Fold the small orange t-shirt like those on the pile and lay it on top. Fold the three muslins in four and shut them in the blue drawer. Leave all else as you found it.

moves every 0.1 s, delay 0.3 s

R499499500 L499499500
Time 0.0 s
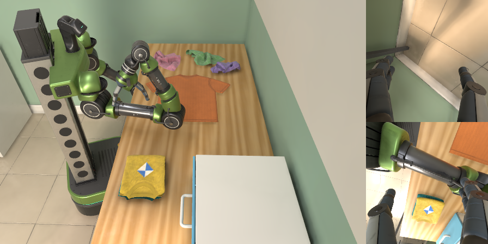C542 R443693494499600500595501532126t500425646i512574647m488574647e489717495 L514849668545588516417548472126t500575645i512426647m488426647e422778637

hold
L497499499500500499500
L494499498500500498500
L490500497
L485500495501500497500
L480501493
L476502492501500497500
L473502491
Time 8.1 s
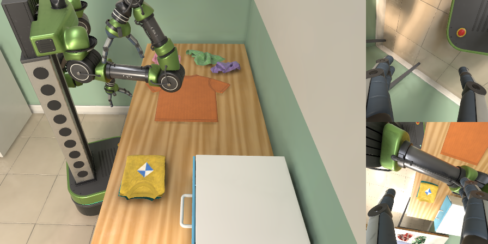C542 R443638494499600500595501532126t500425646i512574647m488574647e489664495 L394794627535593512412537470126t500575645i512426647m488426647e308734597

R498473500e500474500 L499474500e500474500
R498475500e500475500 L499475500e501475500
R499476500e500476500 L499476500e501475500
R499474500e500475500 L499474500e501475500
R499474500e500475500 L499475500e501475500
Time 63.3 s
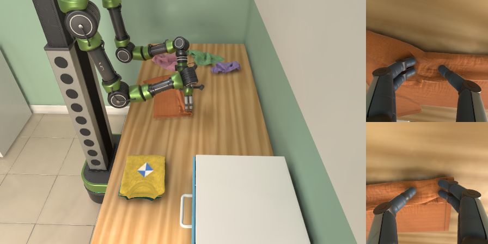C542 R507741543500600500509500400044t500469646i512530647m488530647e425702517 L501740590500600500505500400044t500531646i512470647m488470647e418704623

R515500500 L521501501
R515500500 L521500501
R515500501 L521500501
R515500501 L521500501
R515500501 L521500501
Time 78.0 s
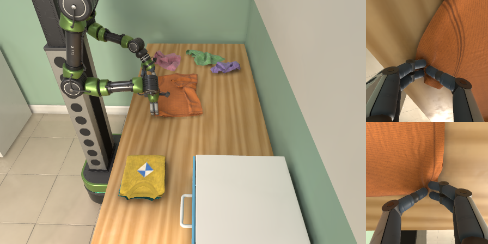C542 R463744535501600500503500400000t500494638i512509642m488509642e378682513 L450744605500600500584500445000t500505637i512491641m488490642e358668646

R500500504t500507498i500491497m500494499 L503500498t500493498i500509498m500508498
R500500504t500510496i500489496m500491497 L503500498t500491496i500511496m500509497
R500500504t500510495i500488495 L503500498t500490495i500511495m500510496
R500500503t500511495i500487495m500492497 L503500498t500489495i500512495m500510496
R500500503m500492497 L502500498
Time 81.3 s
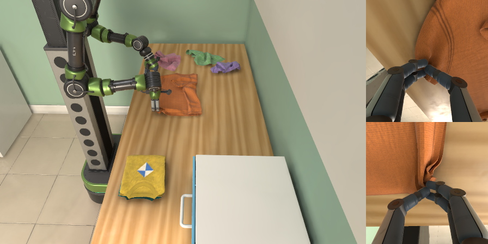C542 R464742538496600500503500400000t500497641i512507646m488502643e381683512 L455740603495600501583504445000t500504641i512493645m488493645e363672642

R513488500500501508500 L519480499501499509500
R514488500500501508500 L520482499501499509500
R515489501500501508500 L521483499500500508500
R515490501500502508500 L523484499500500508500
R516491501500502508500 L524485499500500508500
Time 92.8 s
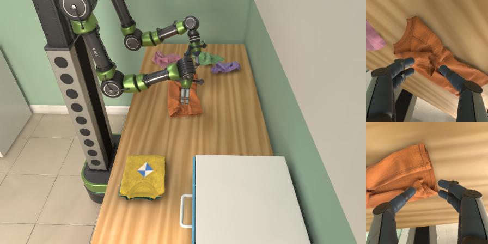C542 R504722534497600500489500401045t500468645i512530646m488530646e419685515 L512715603483599503551511415049t500534646i512467647m488467646e430684623

R499499500500500499500
hold
hold
hold
hold
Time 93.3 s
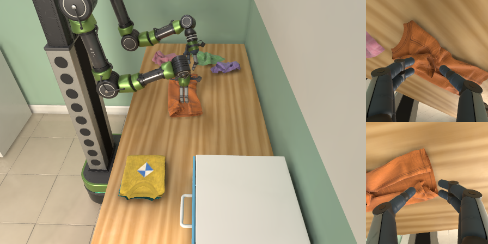C542 R504720534505600499488500401045t500468645i512530646m488530646e415686515 L512715604490600501547505412049t500534646i512467647m488467646e427685624

L498499501
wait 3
R498500500 L496499498500501500500t500496500i500504500m500504500
R497500500500501500500 L492500496500502499500t500488500i500512500m500512500
R494500501500502500500 L485500492500505499500t500488500i500512500
R492500501500504501500 L479502488499507498500t500488500i500513500m500512500
R489501501500505501500 L472504484499509497500t500497499i500503499m500502499
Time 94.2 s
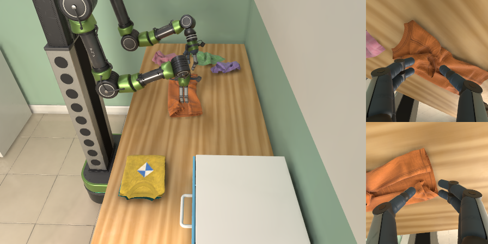C542 R504720534505600499488500401045t500468645i512530646m488530646e415686515 L511715604490600501547505412049t500534646i512468647m488468646e426685624

R488502500501505501500 L468507482499511497500t500490497i500508498m500508498
R488503500501506501500 L467510482499513496500t500498500i500501500m500502500
R488505500500506501500 L467513482499513496500t500491498i500507499m500506499
R489505501500506501500 L469516484499514496500t500500501i500501501m500500501
R489506501500506501500 L471518486499514497500t500497499i500503499m500502499
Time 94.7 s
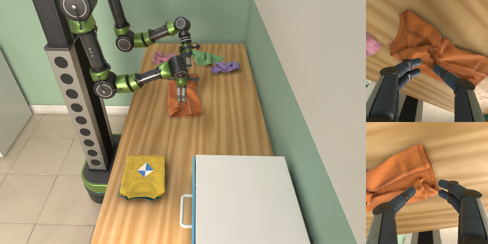C542 R501721534504600499483500401045t500468645i512530646m488530646e412686515 L503716599494600501538503407021t500519645i512481646m488480646e418686624

R489507501500506501500 L474521488499514497500t500491497i500508498m500508498
R490508501500506501500 L477524490499514498500t500500501i500501500m500500501
R491508501500506501500 L481527492499512498500t500497499i500503499m500502500
R491509500500506501500 L486527495500510499500t500507503i500495502m500496502
R492509500500506501500 L490522497500507500500m500498501
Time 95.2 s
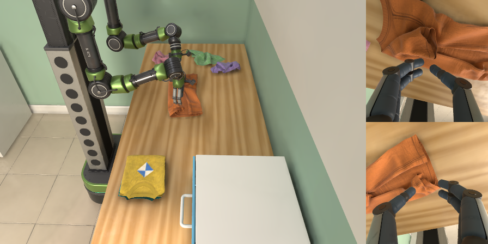C542 R496723534502600500474500403045t500468645i512530646m488530646e406686515 L491723592499600501519501402009t500512643i512487645m488486645e405686626

R492509500500506501500 L495515498500505500500
R492511500501507501500 L500508499
R492512500501506500500 L505503500t500501500
R493514500500506500500 L513501500
R494515501500506500500 L521500500
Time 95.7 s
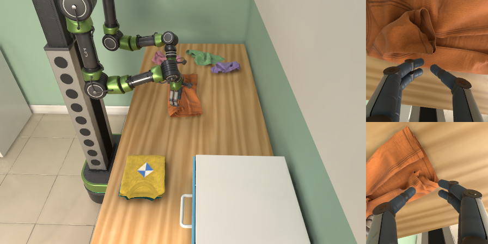C542 R493727534500600499466500406045t500468645i512530646m488530646e402686514 L485733590500600500505500400013t500516646i512485647m488485646e401686627

R495514501500505500500 L527500500
R496513500500504499500 L531500500
R497510500500503499500 L533501500
R497507500 L533501500
R498503500500501500500 L533501500
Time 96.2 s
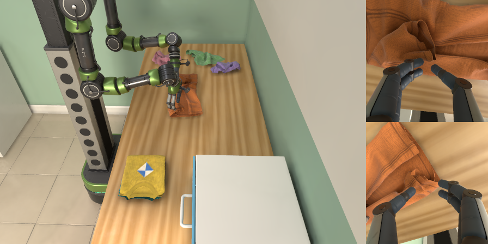C542 R490733535500600500458500409045t500468645i512530646m488530646e397686514 L491734590500600500504500400014t500517646i512485647m488485647e407686626

R499501500500501500500 L532501499
L531502499
L529502499
L522502499
L515501500
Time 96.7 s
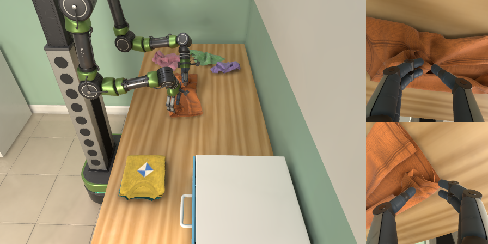C542 R490736534500600500455500411045t500468645i512530646m488530646e396686514 L505735590500600500504500400014t500517646i512485647m488485647e420686623

L508500500
hold
hold
L499500500
hold
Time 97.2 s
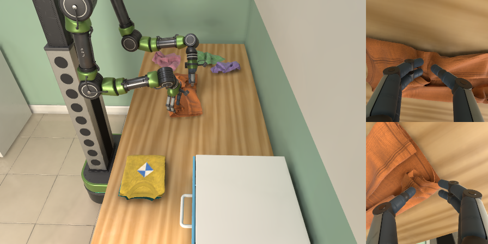C542 R490736534500600500455500411045t500468645i512530646m488530646e396686514 L514736589500600500504500400014t500517646i512485647m488485647e429684622

hold
L501497499t500508500i500492500m500491500
L503492497t500515500i500485500m500485500
L506485494m500486500
L509479489
L512478481
L513481472
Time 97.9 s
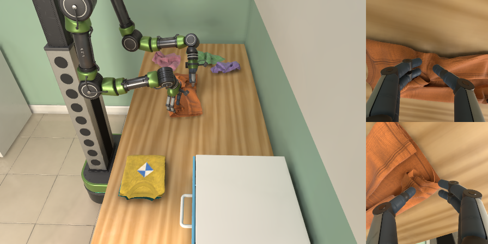C542 R490736534500600500455500411045t500468645i512530646m488530646e396686514 L515735589500600500504500400027t500523646i512479647m488478647e429684621

L510488464
L506494460
L501498457
L498499456
L497499456
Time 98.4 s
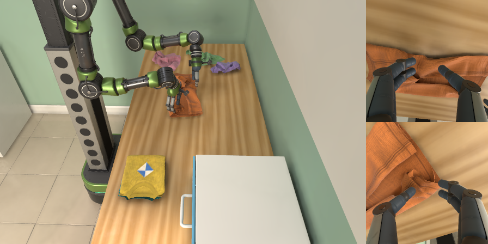C542 R490736534500600500455500411045t500468645i512530646m488530646e396686514 L520728580500600501504501400044t500531646i512470647m488470647e436682618

L496499456
L496499456
L497500457
L497506458
L498512461
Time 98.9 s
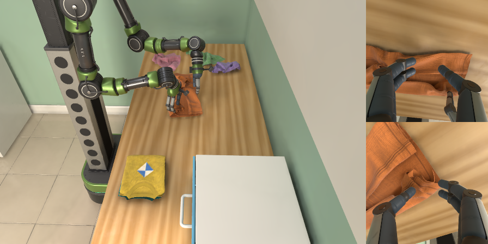C542 R490736534500600500455500411045t500468645i512530646m488530646e395686514 L520728562500600501504501400044t500531646i512470647m488470647e440681612

L497518466
L498520473
L498518481
L499512488
L499506494
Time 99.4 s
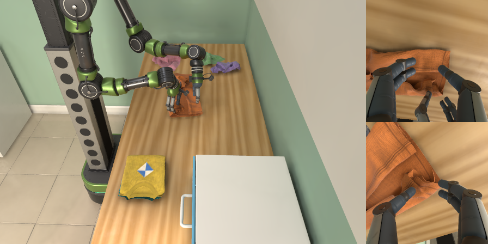C542 R490736534500600500455500411045t500468645i512530646m488530646e395686514 L519731545500600501504501400044t500531646i512470647m488470647e443678605

hold
hold
L499500500
hold
hold
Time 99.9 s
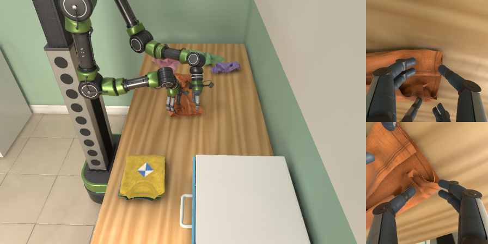C542 R490736534500600500455500411045t500468645i512530646m488530646e395686514 L519736539500600500504500400044t500531646i512470647m488470647e445677603

R499502501 L499502501
R499505501 L499504501
R499509501 L499508501
R499513501 L499511501
R499515501 L499513501
R499516502 L499514500
R499513502 L499512500
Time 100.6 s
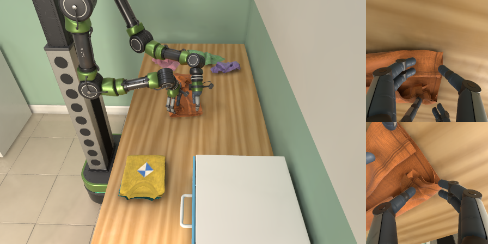C542 R490738535500600500455500411045t500468645i512530646m488530646e395686514 L519738539500600500504500400044t500531646i512470647m488470647e445677603

R499510501 L499509500
R499506501
R499503500t500503500i500498500m500498500 Li500501500
Rt500505499i500496500m500496500 L499501500t500495499i500504499m500504499
Rt500512497i500491498m500491498 L499501499t500490497i500508498m500508498
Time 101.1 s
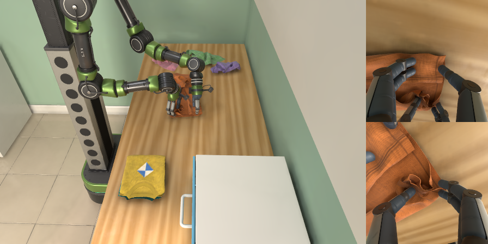C542 R490743535500600500455500411045t500468645i512530646m488530646e395686514 L519743539500600500504500400044t500531646i512470647m488469647e445677603

Rt500520494i500485496m500485496 L500501497t500482495i500514497m500514497
Rt500522492i500483495m500483495 L500501497t500478492i500518495m500517495
Rt500517495i500486497m500486497 L499500496t500482494i500516496m500516496
Rt500509498i500491499m500491499 L499499497t500489497i500512497m500511498
Rt500502502m500496501 L499499496t500496500i500506499m500506500
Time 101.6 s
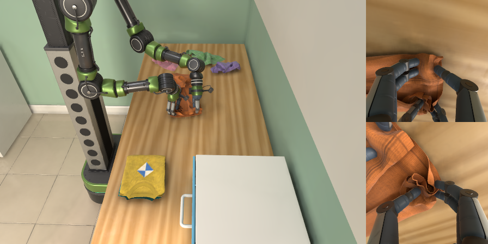C542 R490744535500600500455500411026t500479643i512522645m488522645e395686514 L519744539500600500504500400028t500522643i512477645m488476645e445676602

Rt500500502i500497501m500498501 L499499497t500498501i500504500m500504500
Rt500499502i500499501m500499501 L499499497t500498501i500503500m500503500
Rt500499502 L500499497t500496500i500504500m500505500
L500500497i500505499m500505499
Rt500502500i500497500m500498500 L500500496t500493498i500508498m500508498
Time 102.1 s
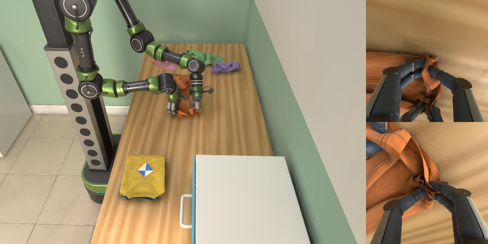C542 R490744535500600500455500411002t500492641i512511644m488511644e395686514 L519744537500600500504500400004t500509640i512489643m488488644e446676601

Rt500509496i500491497m500492497 L499500496t500487494i500512495m500513495
Rt500514493i500487495m500487495 L499500496t500486494i500513495
Rt500515493i500487495 L499500497t500486493m500513495
Ri500487495m500488495 L499500497m500513495
L500499497
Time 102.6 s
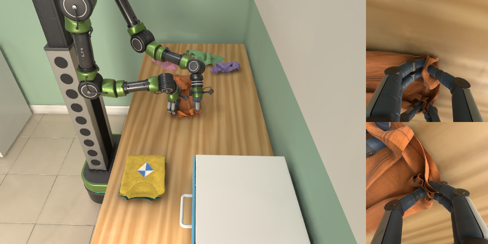C542 R490744535500600500455500411000t500492642i512510644m488509644e395686514 L519744535500600500504500400002t500508642i512490644m488489644e447675600

Rm500487495 L500499497i500513494
Lt500486493
Ri500487494 L499500499
Rt500515492
Lm500514494
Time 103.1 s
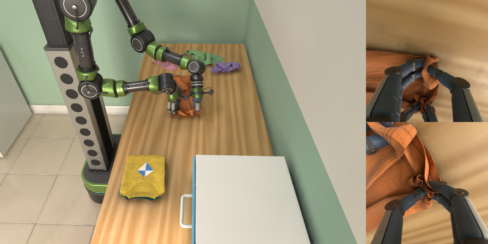C542 R490744535500600500455500411000t500493642i512509645m488509644e395686514 L519744534500600500504500400002t500508642i512490645m488489645e447675599

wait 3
R499498502 L499497501
R499495503 L499494502
R499489506500499500500 L499489505
R499483508i500487494 L499484508
R499478511500499499500 L499478512
R499475514500499499500 L499475515
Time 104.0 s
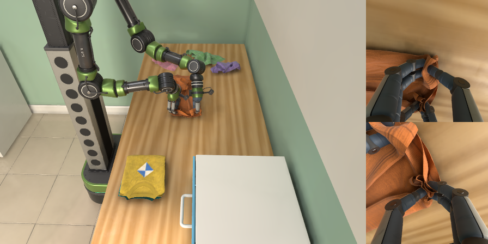C542 R490743535500600500455500411000t500493642i512509645m488508645e395686514 L519743534500600500504500400001t500508642i512490645m488489645e447675600

R499474516500499499500 L499474517500501500500
R499474518500498499500 L499474518
R499475519 L499475518
R499476520 L499476520
R498477521500499500500 L499477521
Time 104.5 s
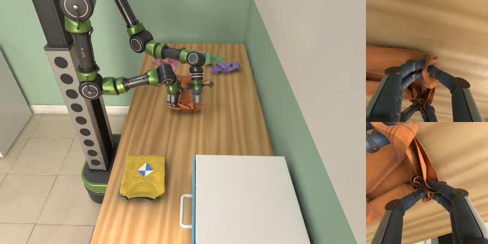C542 R489734540501600500456500410000t500493642i512509644m488508645e396686513 L519734539501600500503500400001t500508642i512490645m488489645e445677603

R498478522 L499478522
R498479524500498499500 L499479523
R499480525 L499480525
R499481526 L499481525500501500500
R498482526501499499500 L499483526
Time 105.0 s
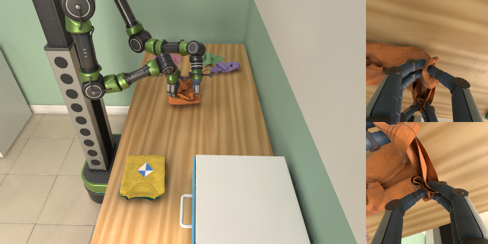C542 R489724549502600500458500409000t500493642i512509644m488508645e398686513 L519724548501600500503500400001t500508642i512490645m488489645e443678606

R498484527 L498485527
R498486527500498499500 L498486528
R499488529 L498487529
R498489529 L499489529
R498491530500499500500 L499492530
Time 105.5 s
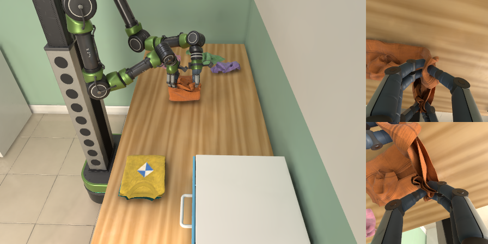C542 R489717559503600500460501409000t500493642i512509644m488508645e402686513 L519717558501600500502500400001t500508642i512490645m488489645e441680610

R498493530501498499500 L499493530
R499495531 L499495531501501500500
R498497531 L498497530
R498499531500499499500 L498499530
R498501530500498499500 L498501531
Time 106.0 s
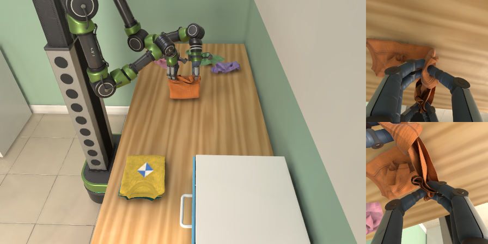C542 R489713572504600500462501408000t500493642i512509644m488508644e408686516 L519713571501600500502500400001t500508642i512490645m488489645e439681615

R498504530 L499503530
R499505530 L499506530500501501500
R499508529500499499500 L499508529
R499510528500499499500 L498510529
R498512528500498499500 L498512527
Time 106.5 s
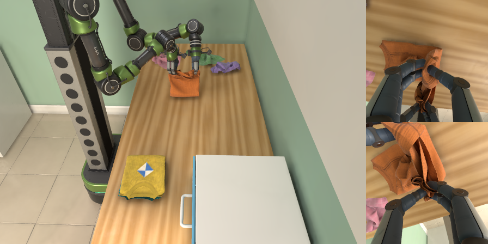C542 R489714584505600500464502407000t500493642i512509644m488508644e413686520 L518713583501600500501500400001t500508642i512490645m488489645e437682618

R498514527 L499514527
R498516525501498499500 L499516525
R498518524 L499518524
R498520522501498499500 L499520523
R499521521 L499521521501501499500
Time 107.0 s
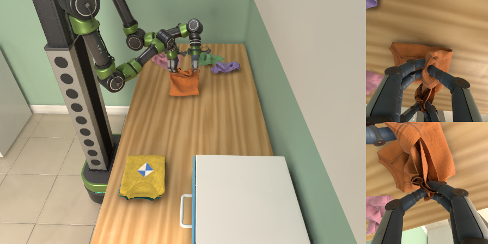C542 R489719596506600499465501406000t500493642i512509644m488508644e416685524 L518718595500600500500500400001t500508642i512490645m488489645e435683622

R499520518500499499500 L499520518
R499519515500499499500 L499519515
R499514510 L499514511
R499510506 L498510507500500500500
R499505503 L499505503
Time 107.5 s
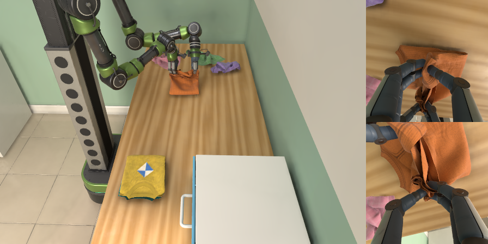C542 R489727605507600499467502406000t500493642i512509644m488508644e419684528 L518727604500600500500500400001t500508642i512490645m488489645e433683624

hold
hold
hold
hold
hold
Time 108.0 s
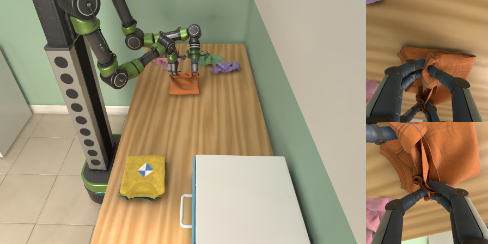C542 R489731608507600500468502405000t500493642i512509644m488508644e419684529 L518731607500600500499500400001t500508642i512490645m488489645e432684625

R499499499
L499499499
hold
R499499499
L499499499
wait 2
R499501501500499499500 L499501501
R499503502 L499504502
R499506504 L499506504
R500508505 L499508505
R500508505 L498508505
R500507504t500514493 L498507504i500513495m500513495
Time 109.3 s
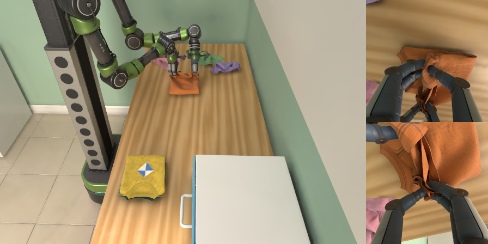C542 R489732608508600500469502405000t500493642i512509644m488508644e419684529 L518731607500600500499500400001t500508642i512490645m488489645e432684625

R500504503t500506497i500495498m500495498 L498504503t500494497i500506497m500506497
R499502503t500490502i500509501m500510501 L499501503t500510502i500492501m500492501
R500500503t500478503i500519502m500520502 L499500503t500520504i500482502m500483502
Rt500476504i500520502m500522502 Lt500522504i500481502m500481502
R500499502t500484502i500514501m500514501 L499499502t500515502m500487501
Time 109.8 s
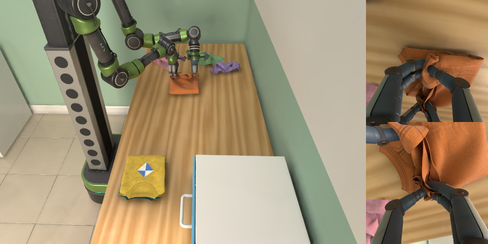C542 R489734610508600500469502405000t500493642i512509645m488508645e420684530 L518734609500600500499500400002t500509642i512490645m488489645e432684625

R500499502i500506500 L499499502t500506500i500494500
R500499503t500499500 L499499503m500499500
R500499503
R500499503 L499499502
R500500502 L499499502
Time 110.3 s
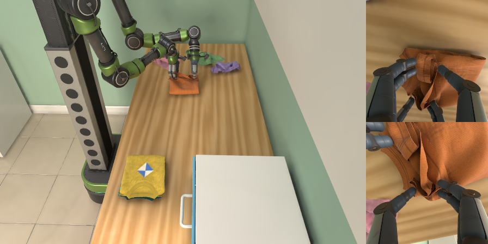C542 R489735611508600500469502405042t500469646i512529646m488529646e421684531 L518734610500600500499500400042t500530645i512471646m488471647e432684625

R500500502 L499499502
R500500502 L500499503
R500499502501500500500 L500499504
R499499501502500500500 L499499506
R499498500505500500500 L499499510
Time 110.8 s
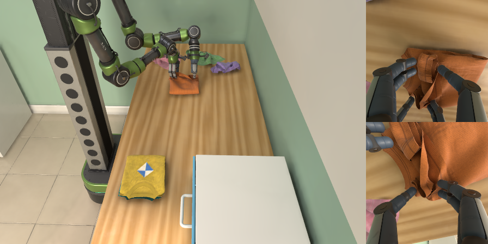C542 R490735612508600500469502405042t500470646i512529646m488529646e421683532 L518734611500600500499500400042t500530645i512471646m488471647e432684626

R499498500508500499500 L499499514
R499498501510500499500 L499499519
R499497503512500499500 L500499523
R498497505513500500500 L500498525
R498497508513500500500 L500498526
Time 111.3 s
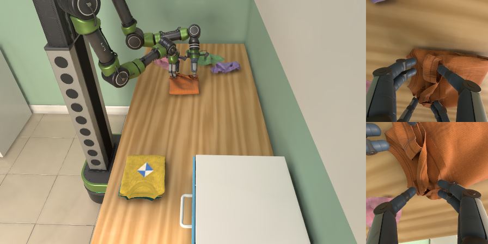C542 R490734613508599506469508405042t500470646i512529646m488529646e421684531 L518734615500600500499500400042t500530645i512471646m488471647e432684626

R498496510513500499500 L500497526500501500500
R498496512513500499500 L500495525
R498496515512500499500 L500489520
R499496519510500500500 L499482514
R499494524 L499477509
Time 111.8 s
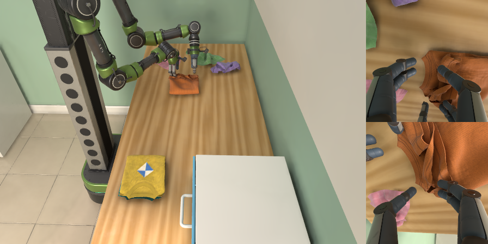C542 R489733617509597523469525408042t500470646i512529646m488529646e418685527 L519734626501600500499500400042t500530645i512471646m488471647e433683629

R499491527 L499475505
R498483522 L499475499500499499500
R498474514 L499476493500498499500
R497471503497500500500 L498479485500498498500
R497472494493500500500 L498482480500498498500
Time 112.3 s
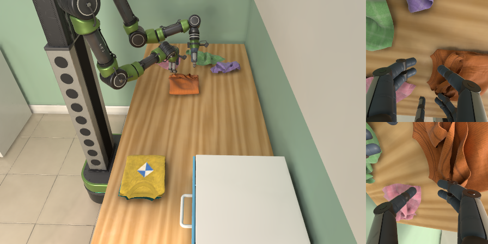C542 R489731626509594533469534411042t500470646i512529646m488529646e419684529 L519726631501600500499500400042t500530645i512471646m488471647e435683630

R497476484490500500500 L498486476
R497481476489500500500 L498489475500498499500
R496486470490500500500 L498492474500498499500
R496490467491500500500 L498493474
R496492466492500501500 L498495473500499499500
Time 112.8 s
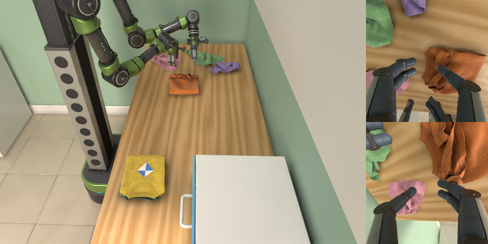C542 R489720626509596526469528409042t500470646i512529646m488529646e421683532 L518718625503600500501500400042t500530645i512471646m488471647e434683629

R496494465492500501500 L498496473
R497496467493500500500 L498497475500499499500
R497498471495500500500 L498498478
R498499478496500500500 L498498483
R498499485 L498499488499500499500
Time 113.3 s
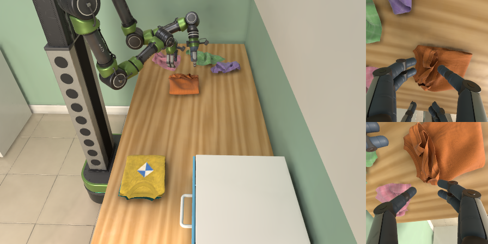C542 R487717612509599514469516406042t500470646i512529646m488529646e418684528 L518716614504600500503500400042t500530645i512471646m488471647e432684626

R499499492
hold
hold
hold
R499499497t500501500 L499499497
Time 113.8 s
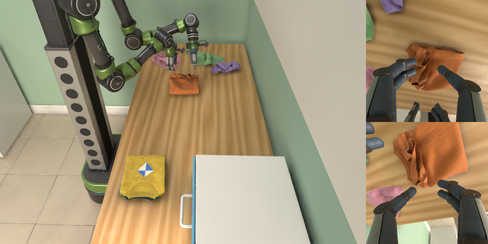C542 R487716604509599510469512406042t500470646i512529646m488529646e416685525 L518716609505600500504500400042t500530645i512471646m488471647e431684625

R499500493499500500500m500499500 L499499493t500497500i500503500m500503500
R499500487499500501500 L499500485t500501500i500499500m500501500
R499501481498500502500 L498501478t500500501i500501500
R499503474498500502500 L498502472500500501500t500501500m500499500
R499505470497500502500 L498504468
R500507468497500502500 L498505466500500502500
